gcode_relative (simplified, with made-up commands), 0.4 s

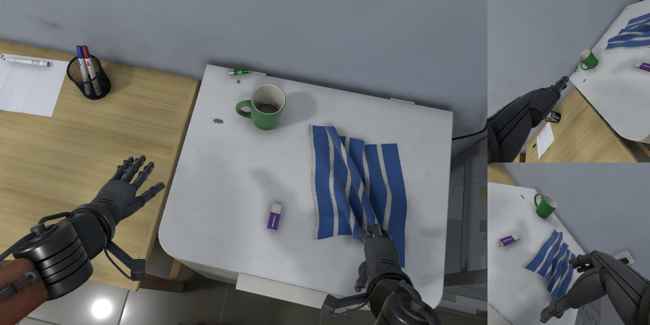R 450 -225 1039, 0 0 -100, 100 0 0, 81, tips 13 -10 103, 18 89 104, 3 90 105, -11 90 102. L 437 178 1097, 0 0 -100, -100 0 0, 27, tips 54 -82 65, 22 -118 85, 3 -127 88, -15 -119 85. Camera 336 -35 1764, 32 7 -94, 22 -98 0

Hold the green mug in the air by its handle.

T2 G91 G1 X0.0 Y0.0 Z0.0 A0.0 B0.0 C0.0 S0.0
T2 M100 (thumb) 2.0 3.4 2.8
T2 M100 (index) -2.6 47.0 6.3
T2 M100 (middle) 0.8 50.4 10.7
T2 M100 (ring) 3.3 42.6 9.4
